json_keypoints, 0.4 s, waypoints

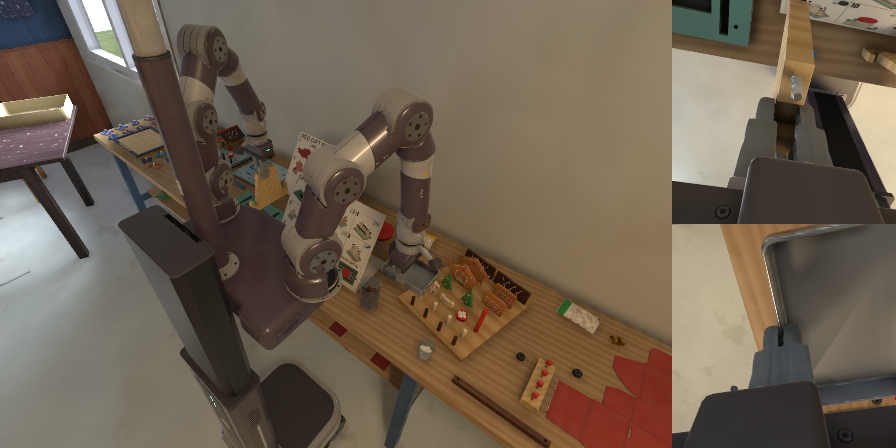R 309 -287 247, 0 0 -100, 100 0 0, 2. L 311 295 345, -1 0 -100, 0 -100 0, 16. Base. Camera -291 -558 993, 57 49 -65, 65 -76 0
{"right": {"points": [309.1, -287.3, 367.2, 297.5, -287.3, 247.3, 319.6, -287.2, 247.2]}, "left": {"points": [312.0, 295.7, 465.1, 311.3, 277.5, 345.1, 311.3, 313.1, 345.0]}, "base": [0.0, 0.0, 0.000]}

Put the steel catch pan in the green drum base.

{"right": {"points": [308.6, -287.1, 367.7, 298.3, -287.1, 247.7, 318.3, -287.0, 247.7]}, "left": {"points": [310.8, 294.9, 465.8, 310.7, 284.9, 345.8, 310.7, 304.9, 345.8]}, "base": [-0.4, 128.4, 0.000]}
